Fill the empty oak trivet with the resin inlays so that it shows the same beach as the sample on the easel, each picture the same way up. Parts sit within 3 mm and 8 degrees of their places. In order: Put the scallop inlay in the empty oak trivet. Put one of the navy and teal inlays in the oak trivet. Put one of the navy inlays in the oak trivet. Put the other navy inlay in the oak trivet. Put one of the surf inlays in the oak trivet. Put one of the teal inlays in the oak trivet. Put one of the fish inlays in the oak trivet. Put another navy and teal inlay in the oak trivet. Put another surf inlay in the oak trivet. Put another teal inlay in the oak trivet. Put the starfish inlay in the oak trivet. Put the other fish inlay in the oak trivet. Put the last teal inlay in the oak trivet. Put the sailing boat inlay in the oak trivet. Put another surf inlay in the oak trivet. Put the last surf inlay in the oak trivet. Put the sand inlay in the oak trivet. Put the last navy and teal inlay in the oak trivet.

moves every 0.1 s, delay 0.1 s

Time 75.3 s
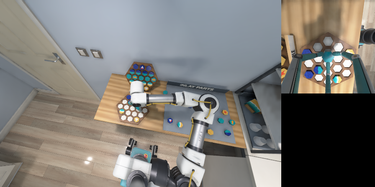C561 R498702329501600500436500424035t500475699i521512699m480511699e586627304

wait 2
R498511499500499499500
R498522499500498499500
R498525499
R499518500
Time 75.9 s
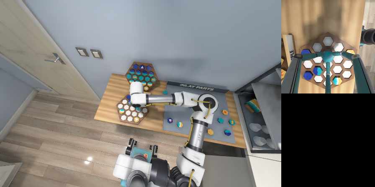C561 R498706329502600500437501423035t500475699i521512699m480511699e585630305

R499510499
R499505499t500508498i490495497m510494497
R499503500t500503499i496498499m503498499
Rt500499500i501500500m499500500
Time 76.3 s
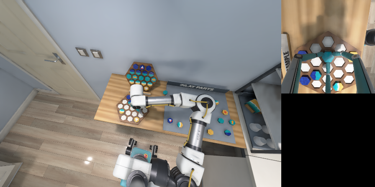C561 R498710329502600500437501422035t500475699i521512699m480511699e585631306

Rt500499500i501500500m499501500
R499500499t500498500i501501500m499501500
Rt500498500i502501500m498501500
Rt500498500i502501500m497502500
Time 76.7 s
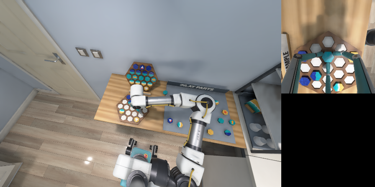C561 R498710329501600500437501422039t500473699i523513699m479512699e585632306

Rt500499500
Rm496502501
hold
R498496499m496502501
R498491499
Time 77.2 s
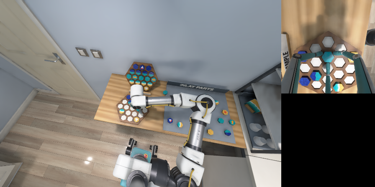C561 R498711329501600500437501422042t500472699i525514699m477513699e585632306

R503483500
R512473500i501501500
R529469499500501500500t500496500i503502500m498502500e526483483
R548470498i503502500
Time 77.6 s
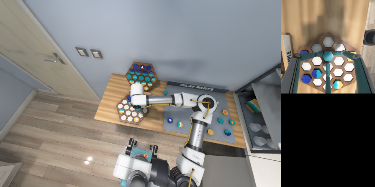C561 R501705329501600500437501422046t500471699i525514699m474515700e589628303

R563475497500502500500
R572481497500502500500i501501500
R575487498499503500500
R575490498499503499500
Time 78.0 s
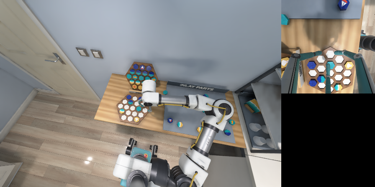C561 R518698329501600500436501424052t500468699i528516699m472516700e603627295

R575494498499503499500e550507455
R574496498e547507453
R575497498500502499500
R575497498500502499500
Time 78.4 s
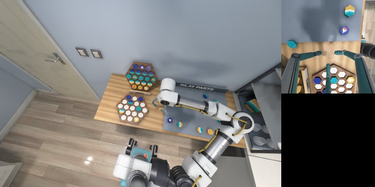C561 R544695329501600500433500426052t500468699i528516699m472516700e620629280

R575499498500503499500
R575500498500503499500
R575501498e527514454
R575501498500502499500e523513456
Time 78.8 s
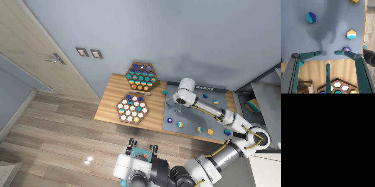C561 R573695329500600500431500428052t500468699i528516699m472516700e635635260

R575502498500503500500e520512457
R575503498e516513462
R576504497500503499500e513511465
R575504498500502499500
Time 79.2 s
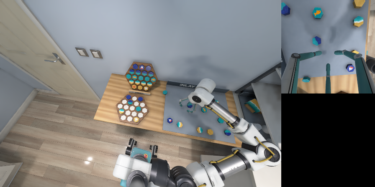C561 R595696328500600500429500430052t500468699i528516699m472516700e639637250

R575504498500503499500
R573505498
R566505498500502499500
R553504498501502499500
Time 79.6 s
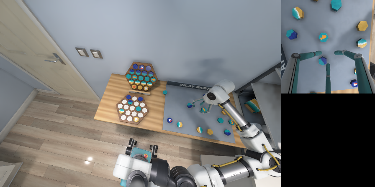C561 R621698328500600499427499432052t500468699i528516699m472516700e642641241

R535504498
R517505499
R505505499500500499500
R499505500
